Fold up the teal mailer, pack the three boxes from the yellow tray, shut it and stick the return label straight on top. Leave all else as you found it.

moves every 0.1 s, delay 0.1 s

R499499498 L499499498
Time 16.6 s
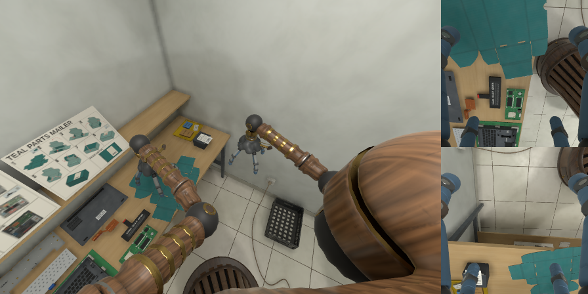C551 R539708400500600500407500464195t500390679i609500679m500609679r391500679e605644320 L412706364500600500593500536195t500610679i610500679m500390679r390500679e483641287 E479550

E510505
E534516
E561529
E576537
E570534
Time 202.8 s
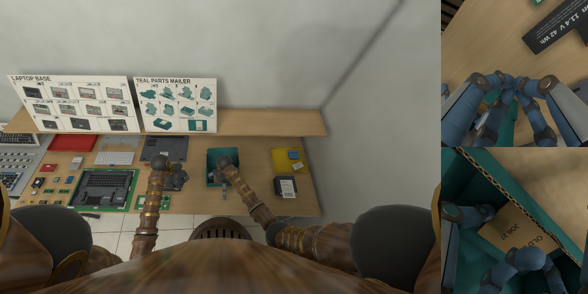C561 R503772344499600507400500495106t500447681i642500661m501573679r526500614e554675252 L441741327514599504401514496001t500510679i516501679m501490679r483502679e428673220 E500560

Lt500492494i486501491m500514491r514501492
Lt500485489i475501484m500524483r525500484
Lt500485490i476501484m500523484r524500485
Lt500492494i486500491m500513491r514500491
Lt500498499i496500498m500504498r504500498
Lt500502500i501500500m500499500r499499500
Lt500501500
hold
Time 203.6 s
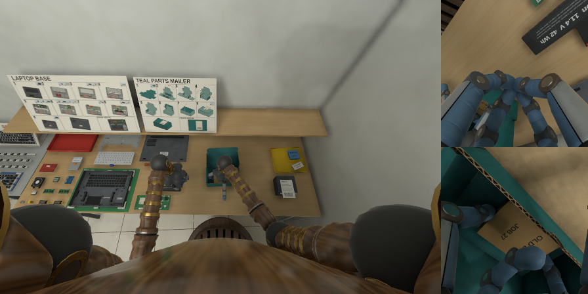C561 R503772344499600507400500495106t500447681i642500661m501573679r526500614e554675252 L441741327514599504401514496000t500511677i515502678m500492677r485501677e428673220 E500560

hold
Li498500499
Lr502500499
Lt500499500
hold
Li497500499m500502499r503500499
hold
hold
hold
Li497501499m501502500
Lt500499500
Lm501502499
Lr503500499
Lt500498499
Li496500498
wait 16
Rt500496500i501500499m500505500
Rt500491499m500509500
Rm500510500
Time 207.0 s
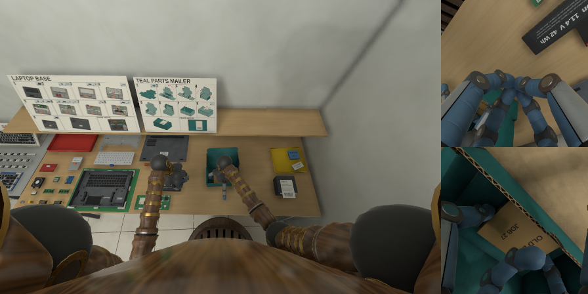C561 R503772344499600507400500495117t500442681i640500663m501578679r526500614e554675252 L441741327514599504401514496000t500511678i515502678m501492677r486502678e428673220 E500560

Rt500492499m500506500
Rt500497499m500501500
Rt500500499m499498499
Rm499496499
Rt500502499
Rm500499500
Rt500501500m500501501
Rt500499501
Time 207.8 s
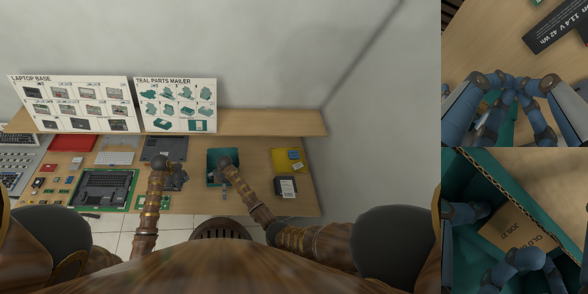C561 R503772344499600507400500495122t500437680i640500663m500579679r526500614e554675252 L441741327514599504401514496000t500511678i515502678m501492677r486502678e428673220 E500560

Rt500498501
Rt500497502
Rt500499501
R501498499
R499489499503500500500t500502499
R498479498505500500500
R499472496t500502499
R501468494501500500500t500501499m500501499
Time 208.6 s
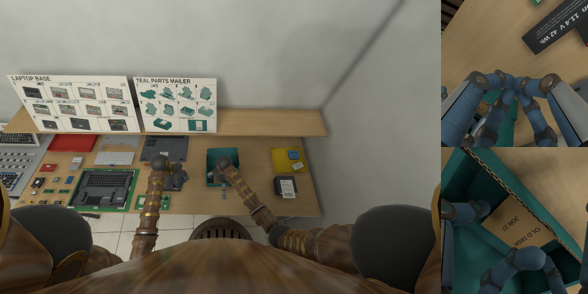C561 R502764343499599512400500495120t500439680i640500663m500579679r526500614e557675248 L441741327514599504401514496000t500511678i515502678m501492677r486502678e428673220 E500560

R503468493
R505471491
R511478485
R517484479
R524490473e527498477
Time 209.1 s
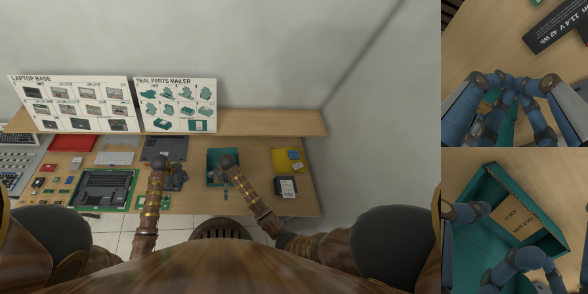C561 R507750337499599512400500495120t500440679i640500663m500580678r526500614e564675240 L441741327514599504401514496000t500511678i515502678m501492677r486502678e428673220 E500560

R531493471
R541497477499500500500
R550501488498500500500
R557503499497500500500
R562502508497502500500
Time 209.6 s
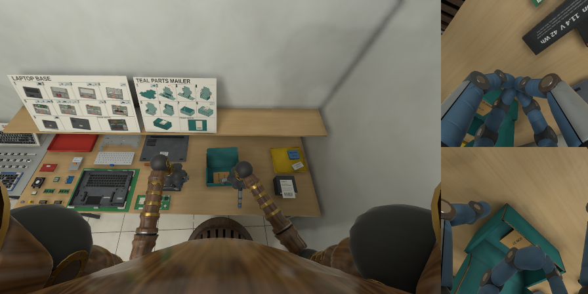C561 R534749329499600509400499495120t500440679i640500663m500580678r526500614e577673228 L441740327514599504401514496000t500511678i515502678m501492677r486502678e428673221 E500560

R564500518497512500500
R564498524498524499500
R561497529498533499500
R557497533498537500500
R549499534499534500500
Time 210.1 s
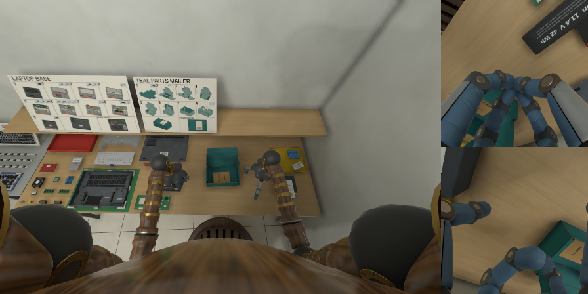C561 R568748344501600505411499546120t500440679i640500663m500580678r526500614e570675235 L441740327514599504401514496000t500511678i515502678m501492677r486502678e428673221 E500560

R542501532499529499500
R537503530499525499500
R535504529500523499500
R535505528500520499500
R538505527500517499500
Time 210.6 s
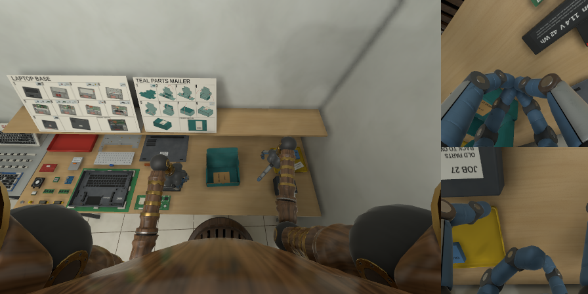C561 R587751359501600502437499578120t500440679i640500663m500580678r526500614e560675256 L441740327514599504401514496000t500511678i515502678m501492677r486502678e428673220 E500560

R549506522501515498500
R560506516501512498500
R565507509501509499500e501488543
R565507504500508499500e507487541
R555509502500506498500e513488535
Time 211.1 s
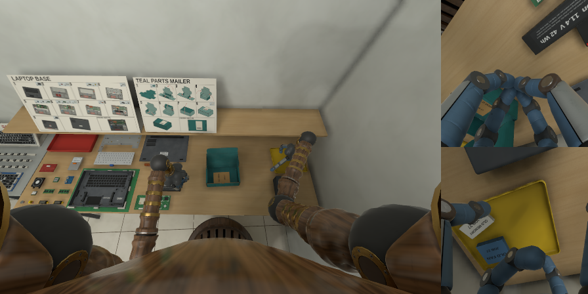C561 R619755366501600501455499590120t500440679i640500663m500580678r526500614e560669280 L440741327514599504401514496000t500511678i515502678m501492677r486502678e428673220 E500560

R546509501500504498500e515488529
R535508500500502499500e514489524
R526507499500502499500
R513503500500501499500
R503500500
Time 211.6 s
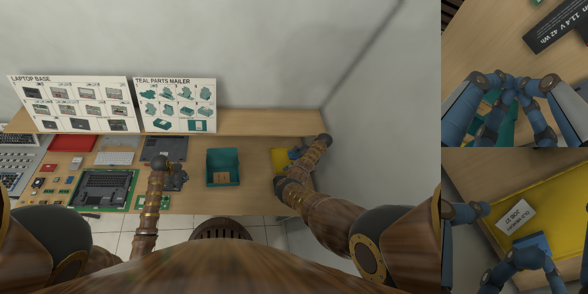C561 R636760366500600501460500592120t500440679i640500663m500580678r526500614e567664291 L440740327514599504401514496000t500511678i515502678m501492677r486502678e427673219 E500560

hold
hold
hold
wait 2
R499499500
hold
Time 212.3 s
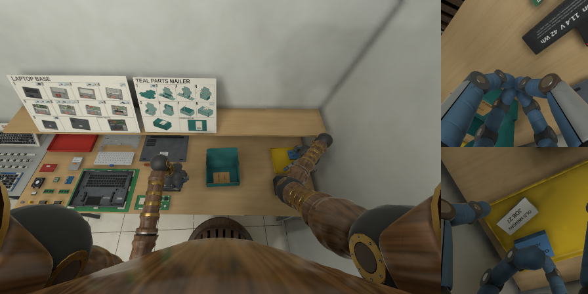C561 R636760367501600501460500591120t500440679i640500663m500580678r526500614e567664291 L440740327514599504401514496000t500511678i515502678m501492677r486502678e427673220 E500560

R499498499
hold
R499499499
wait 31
Rt500506502m500490500
Rm500494501
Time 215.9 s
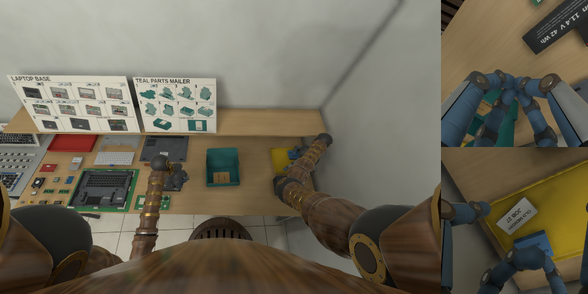C561 R636760367501600501460500591118t500441679i640500663m500578678r526500614e567664291 L440740327514599504401514496000t500511678i515502678m501492677r486502678e427673220 E500560

Rt500507502m500494501
Rt500509500m500495501
Rt500510499m500494501
Rt500511499m500494501
Rt500510499m500494501
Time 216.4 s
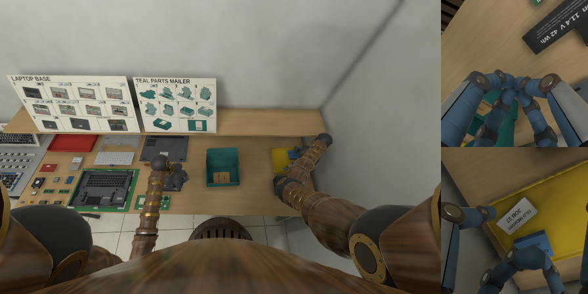C561 R636760367501600501460500591096t500453680i640500663m500569680r526500614e567664291 L440740327514599504401514496000t500511678i515502678m501492677r486502678e427673220 E500560

Rt500510499m500494501
Rm500493500
Rm500493500
Rm500493500
Rm500494500
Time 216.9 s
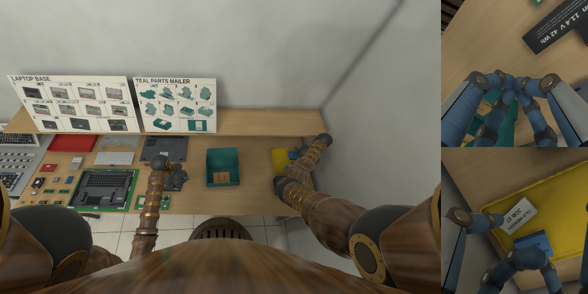C561 R636760367501600501460500591074t500465679i640500663m500559681r526500614e567664291 L440740327514599504401514496000t500511678i515502678m501492677r486502678e427673220 E500560

Rm500494500
Rm500494500
R499501499m500494500
R498507499502500500500m500494500
R498513500502500501500m500493500
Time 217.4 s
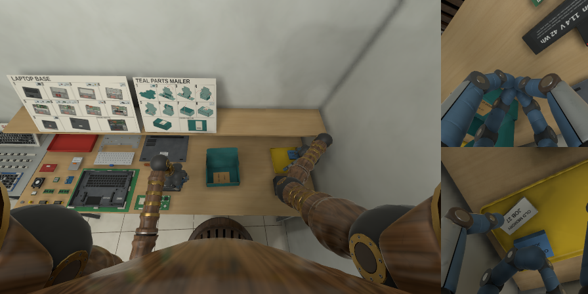C561 R636761367501600502460499591065t500465679i640500663m500550680r526500614e567664291 L440740327514599504401514496000t500511678i515502678m501492677r486502678e428673220 E500560

R498516500502500501500m500493499
R498516500m500493499
R499514499501500500500m500493499
R499511499m500493499
R499509499
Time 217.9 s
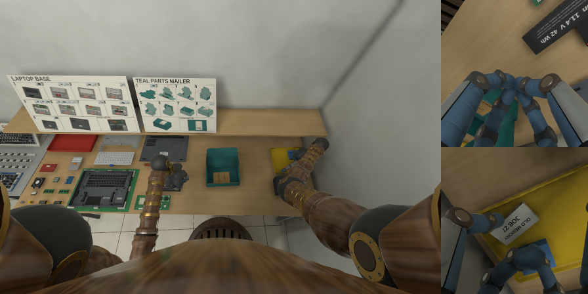C561 R635770367500600503460497591055t500465679i640500663m500540679r526500614e569663292 L440740327514599504401514496000t500511678i515502678m501492677r486502678e427673220 E500560

R500506499
R500502499
R499500499
hold
hold
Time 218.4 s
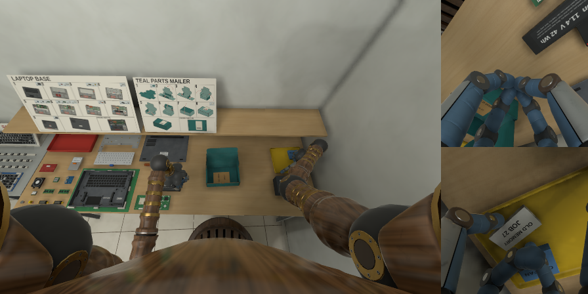C561 R635772367500600504460497591052t500465679i640500663m500537679r526500614e570663293 L440741327514599504401514496000t500511678i515502678m501492677r486502678e428673220 E500560

hold
Rt500500499
Rt500505500m500496501
Rt500506501
Rt500506501m500496501
Rt500506501m500496501
Rt500507500m500496500
Rt500506499m500496500
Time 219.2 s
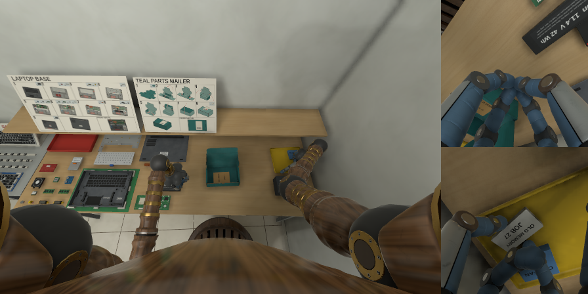C561 R635772367500600503460497591038t500474680i640500663m500532681r526500614e570663293 L440740327514599504401514496000t500511678i515502678m501492677r486502678e428673220 E500560

Rm500496500
Rt500500497m500496500
Rt500496498
Rt500496498
Rt500494500
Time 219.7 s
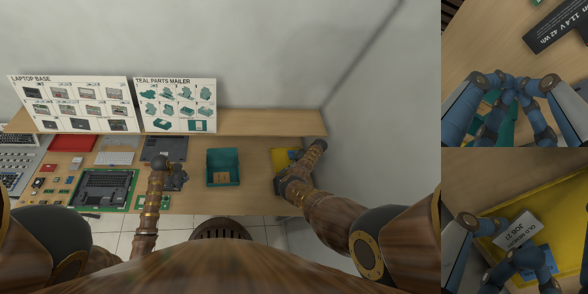C561 R635772367500600504460497591038t500473678i640500663m500530681r526500614e570663293 L440740327514599504401514496000t500511678i515502678m501492677r486502678e428673220 E500560

Rt500499499
Rt500501500
Rt500503501
hold
Rt500504501
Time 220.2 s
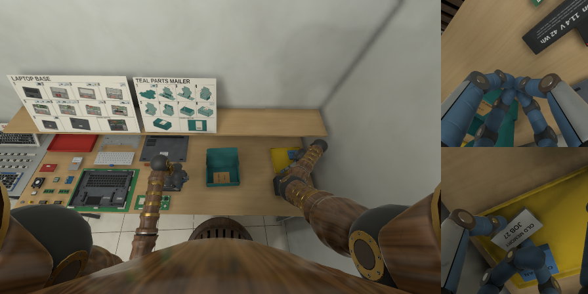C561 R635772367500600504460496591038t500472679i640500663m500529681r526500614e570663293 L440740327514599504401514496000t500511678i515502678m501492677r486502678e428673220 E500560

Rt500505501
Rt500505501
Rt500504500
Rt500502498
R499501500501500500500t500498498
R500501500503500501500t500496498
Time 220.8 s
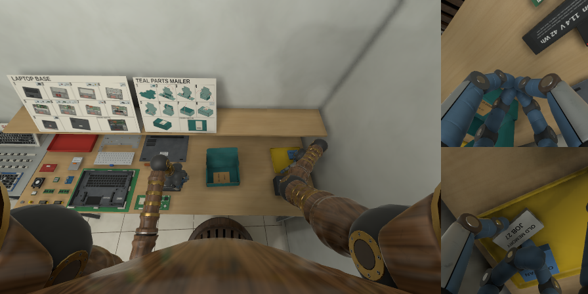C561 R635772367500600504460497591036t500475680i640500663m500531682r526500614e570663293 L440741327514599504401514496000t500511678i515502678m501492677r486502678e428673220 E500560

R500500499t500496498
hold
Rt500498500
Rt500501501
Rt500502501
Rt500506501
Rt500506501m500498500
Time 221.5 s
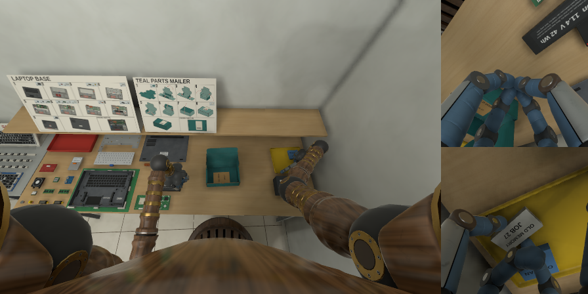C561 R635772367499600506460494591038t500471678i640500663m500529681r526500614e570664292 L440740327514599504401514496000t500511678i515502678m501492677r486502678e428673220 E500560

Rt500506500m500497500
Rt500504500
R499501500t500502499
Rt500499499
Rt500497498
Rt500497498
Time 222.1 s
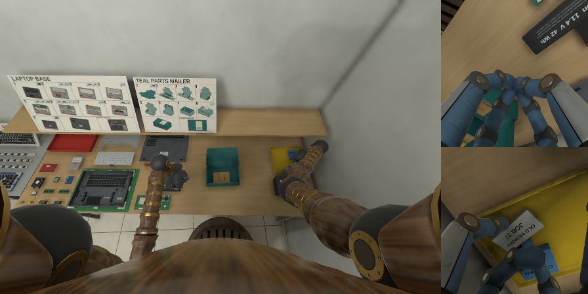C561 R635772367499600506460494591037t500472679i640500663m500529682r526500614e570664292 L440741327514599504401514496000t500511678i515502678m501492677r486502678e428673220 E500560

Rt500497498
hold
Rt500501500
R499499499t500506500
Rt500507500
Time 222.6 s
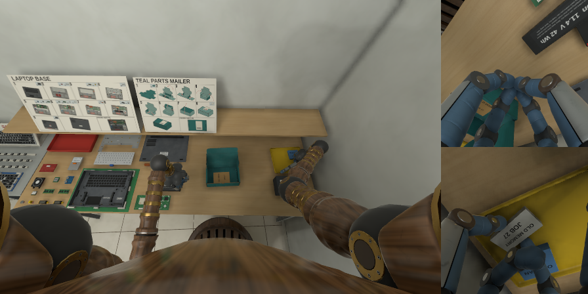C561 R635772367499600506460494591037t500471678i640500663m500528682r526500614e569664292 L440740327514599504401514496000t500511678i515502678m501492677r486502678e428673220 E500560

R500499499t500507500
Rt500507499
Rt500505500
Rt500503500
Rt500501499
Rt500503498m500491496
hold
Rt500503498
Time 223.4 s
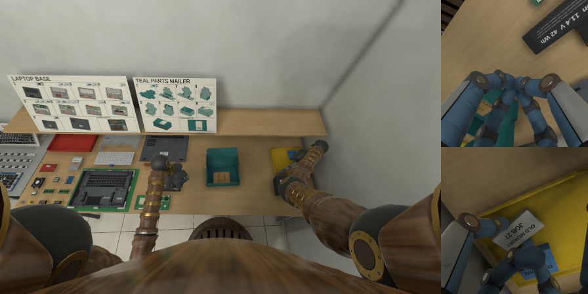C561 R635772367499600506460494591035t500475679i640500663m500530682r526500614e569664292 L440740327514599504401514496000t500511678i515502678m501492677r486502678e428673220 E500560

Rt500504498
hold
Rt500505498
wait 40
R499498499
R499492499
R499486499
R499481499
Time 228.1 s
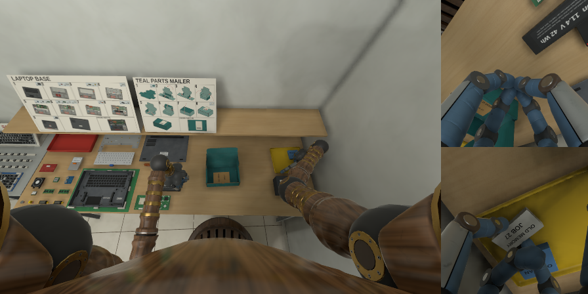C561 R635770367499600506460494591035t500474679i640500662m500529682r526500614e568664290 L440740327514599504401514496000t500511678i515502678m501492677r486502678e427673220 E500560

R498478499
R489478499500499500500
R478479499501498500500
R467480499501498499500
R460483498500497499500
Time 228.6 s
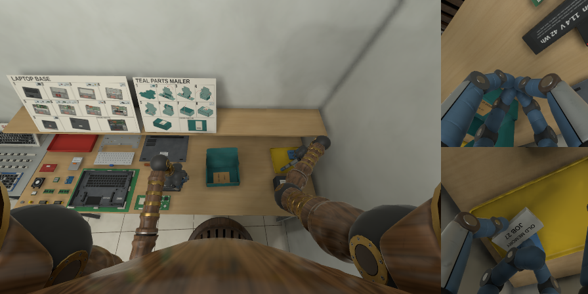C561 R626757367501600507458494590035t500474679i641500662m500529682r526500614e562669281 L440740327514599504401514496000t500511678i515502678m501492677r486502678e427673220 E500560

R457488497500496500500
R457492498500496501500
R456494497500495501500
R455495495500494501500
R456495491500493501500
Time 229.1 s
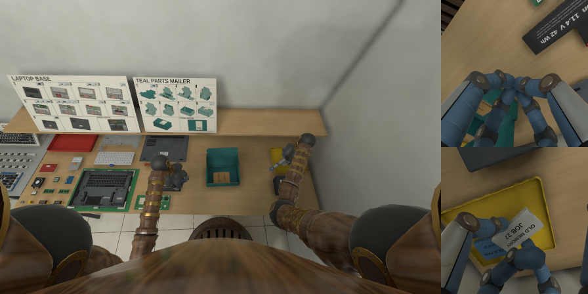C561 R605753366501600507451494587035t500474679i641500662m500529682r526500614e559673266 L440741327514599504401514496000t500511678i515502678m501492677r486502678e428673220 E500560

R458495487500492501500
R461494480500489501500
R463494475500485501500
R464494471500480501500
R464494468500477501500
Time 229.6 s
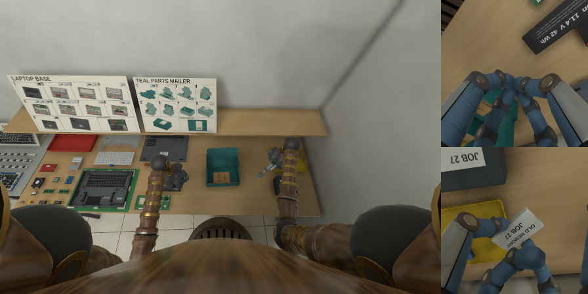C561 R583749357500600508433494574035t500474679i641500662m500529682r526500614e564675247 L441741327514599504401514496000t500511678i515502678m501492677r486502678e428673220 E500560

R463496467500475500500e521498465
R461497468500475500500
R460499469501475501500
R458500469501476501500
R456501470501477500500
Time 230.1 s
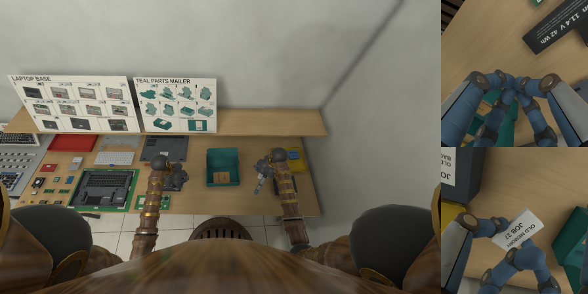C561 R561748340497600508407495536035t500474679i641500662m500529682r526500614e575673229 L441741327514599504401514496000t500511678i515502678m501492677r486502678e428673220 E500560

R455501474502478500500
R451499480502481501500
R448498485502485501500
R447498493502488501500
R448498500502491501500
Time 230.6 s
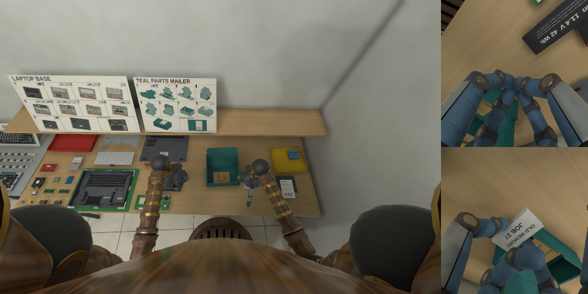C561 R534748329495599511400495500035t500474679i641500662m500529682r526500614e578672227 L440741327514599504401514496000t500511678i515502678m501492677r486502678e428673221 E500560

R452498506
R458499510500499500500
R464500513
R469501516
R475503518
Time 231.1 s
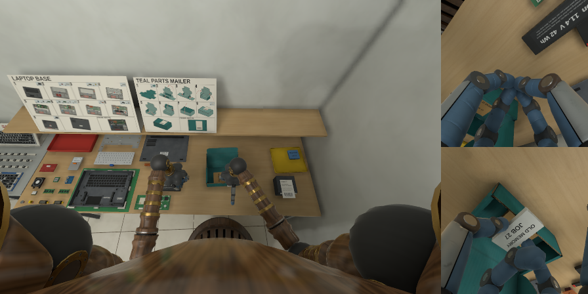C561 R509748335494599512400495494035t500474679i641500662m500529682r526500614e567675238 L441741327514599504401514496000t500511678i515502678m501492677r486502678e428673220 E500560

R482505519
R488507517
R493511513
R497519508500500501500
R500527503499500501500
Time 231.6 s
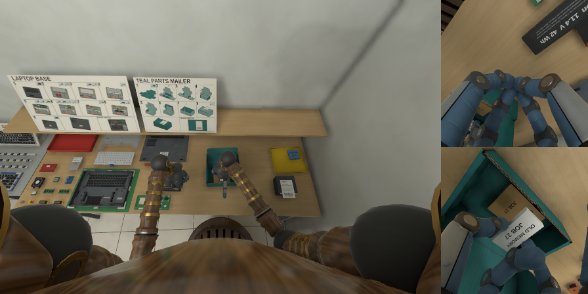C561 R502753343494599511400494494035t500474679i641500662m500529682r526500614e559675246 L441741327514599504401514496000t500511678i515502678m501492677r486502678e428673220 E500560

R501530501498500500500
R501528500498500500500
R500519499499500500500
R500510499499500500500
R501505499
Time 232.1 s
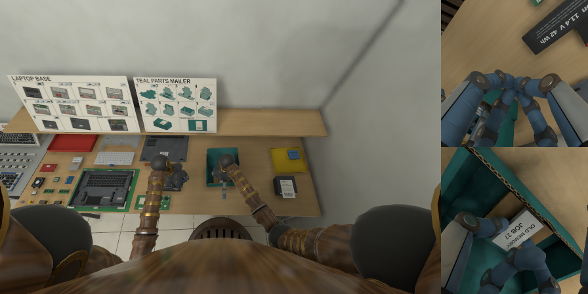C561 R502767344494600507400494495035t500474679i641500662m500529682r526500614e556675250 L441741327514599504401514496000t500511678i515502678m501492677r486502678e428673220 E500560

R501503499
hold
hold
hold
hold
R501500499
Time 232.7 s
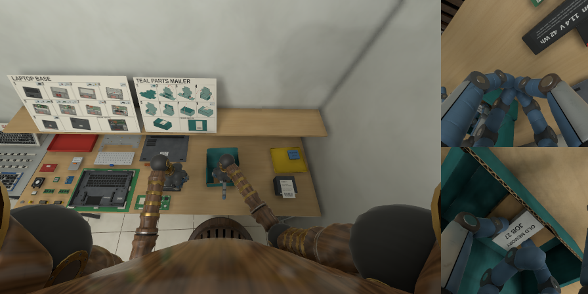C561 R502768344494600507400494495035t500474679i641500662m500529682r526500614e556675250 L441741327514599504401514496000t500511678i515502678m501492677r486502678e428673220 E500560

hold
hold
R501499499
hold
hold
hold
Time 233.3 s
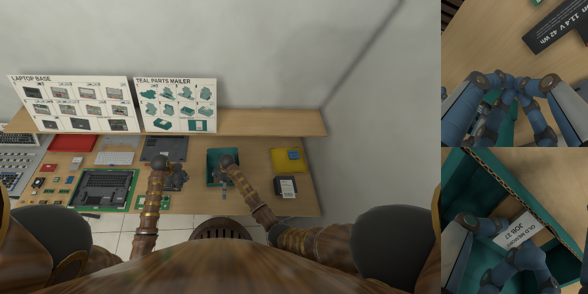C561 R502768344494600507400494495035t500474679i641500662m500530682r526500614e556675250 L441741327514599504401514496000t500511678i515502678m501492677r486502678e428673220 E500560

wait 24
Rt500495499m500504500
hold
Rt500495499m500505501
Rt500495499m500505500
Rt500494499
Rt500493500m500504500
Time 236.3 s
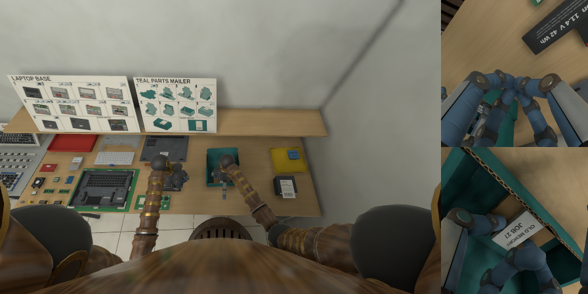C561 R502768344494600507400494495050t500466677i641500662m500536682r526500614e556675250 L441741327514599504401514496000t500511678i515502678m501492677r486502678e428673220 E500560

Rt500491501m500504499
Rt500489502m500504500
Rt500491501m500504499
Rm500504499
R501500499t500494500m500504499
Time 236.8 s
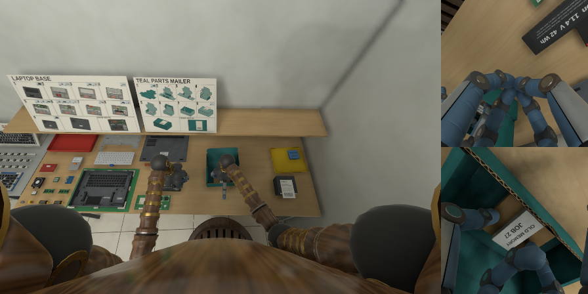C561 R502768344494600507400494495068t500453679i641500662m500541681r526500614e556675250 L441741327514599504401514496000t500511678i515502678m501492677r486502678e428673220 E500560

Rt500496501m500505500
Rt500499500m500506500
Rt500502500m500506500
Rm500506500
R500493499501500499500m500507500
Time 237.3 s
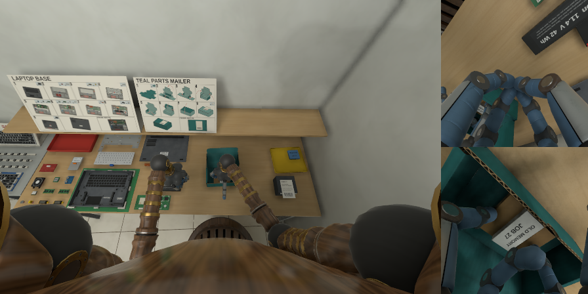C561 R503768344494600507400494495077t500452679i641500662m500548681r526500614e556675250 L441741327514599504401514496000t500511678i515502678m501492677r486502678e428673220 E500560

R499484498504501496500m500507500
R500478496505501496500m500507500
R501475495m500507500
R502476494m500507500
R504478492m500507500
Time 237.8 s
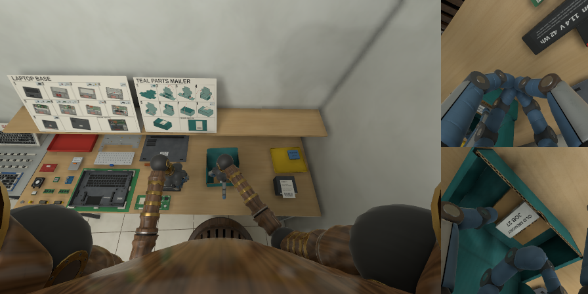C561 R503757343498599513400498495086t500452679i641500662m500559681r526500614e559675246 L441741327514599504401514496000t500511678i515502678m501492677r486502678e428673220 E500560

R509481488m500507500
R515484481m500507500
R521488474m500507500e524499480
R527491470m500507499e529497476
R537496475m500507499e529495475
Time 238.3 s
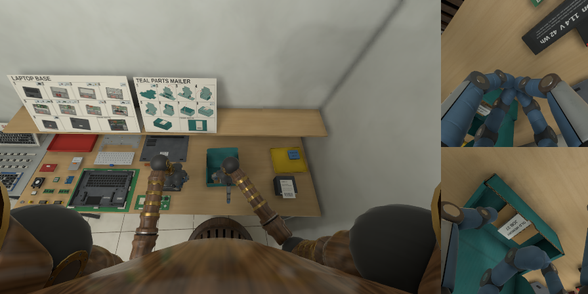C561 R514748330498599512400498495097t500453679i641500662m500570680r526500614e571675236 L441741327514599504401514496000t500511678i515502678m501492677r486502678e428673220 E500560

R548500484498500500500m500507499
R556503495m500507499
R560503505497500500500m500507499
R557501511497504499500
R549499514498511499500
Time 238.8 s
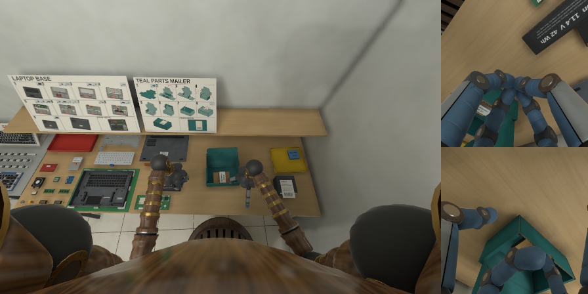C561 R541749330498600508400498498106t500453679i641500662m500578679r526500614e579672227 L440741327514599504401514496000t500511678i515502678m501492677r486502678e428673221 E500560

R543498516498521499500
R540497518498530500500
R538497522499534500500
R539498523499535499500
R538499525499534499500
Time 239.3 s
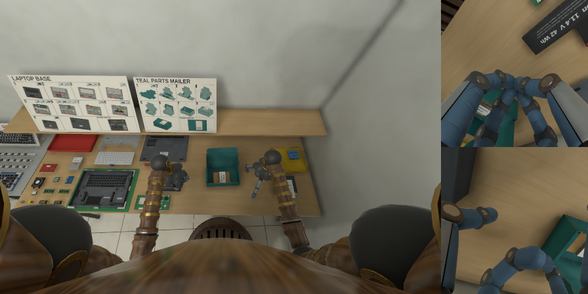C561 R566748343501600505417498556107t500453679i641500662m500579679r526500614e571674234 L441741327514599504401514496000t500511678i515502678m501492677r486502678e428673220 E500560

R536500527499532500500
R536502528500531500500
R536504530500530499500
R537505529500528499500
R537505528500525499500
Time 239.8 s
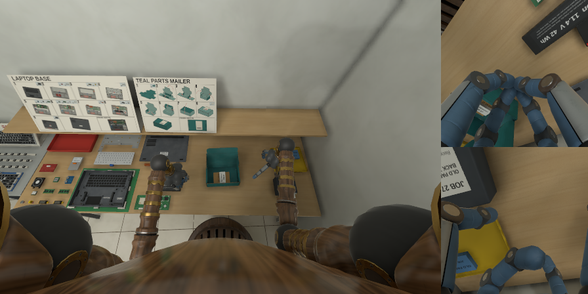C561 R587751359502600502462499592107t500453679i641500662m500579679r526500614e561675254 L441741327514599504401514496000t500511678i515502678m501492677r486502678e428673220 E500560

R543506524500521499500
R552506517501517499500
R558507511501514499500
R559507507501511498500e503489539
R554508508501508498500
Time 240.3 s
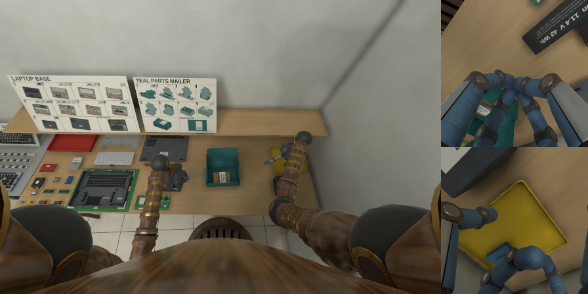C561 R616755367502600501490499599107t500453679i641500662m500579679r526500614e559670277 L440741327514599504401514496000t500511678i515502678m501492677r486502678e428673220 E500560

R546509511500505499500
R539508513500502499500
R530507512501501499500
R519504507501501499500
R507500502
